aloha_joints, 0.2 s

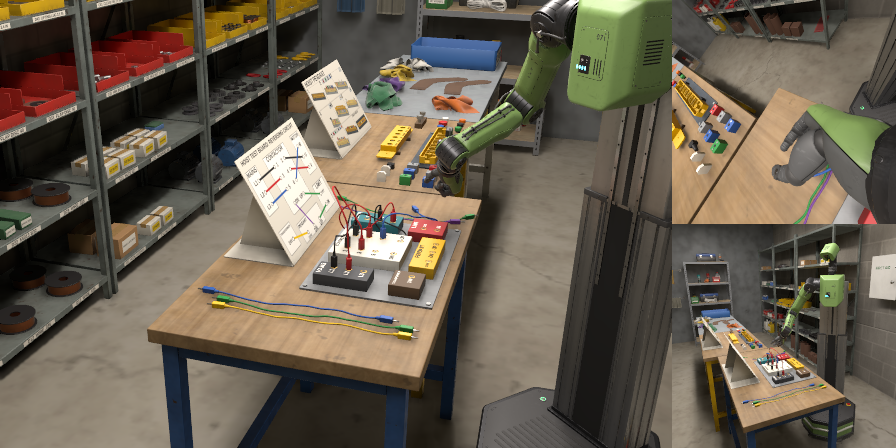R joints -28 34 107 -106 -125, 169 -483 898, 15 -85 -50, -81 19 -56, 13, tips 15 27 124, 15 67 126, 6 43 74, -10 40 66. Torso joints 854. Base. Camera 1469 1202 1676, -46 -79 -40, -87 50 1
[-0.489, 0.600, 1.871, -1.848, -2.188, 0.14, 0.015, 0.027, 0.124, 0.015, 0.067, 0.126, 0.006, 0.043, 0.074, -0.010, 0.040, 0.066, 0.854, 0.000, 0.000, 0.000]

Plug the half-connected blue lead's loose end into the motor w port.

[-0.422, 0.579, 1.829, -1.902, -2.369, 0.14, 0.014, 0.027, 0.124, 0.016, 0.067, 0.126, 0.006, 0.043, 0.075, -0.010, 0.040, 0.065, 0.854, 0.000, 0.000, 0.000]
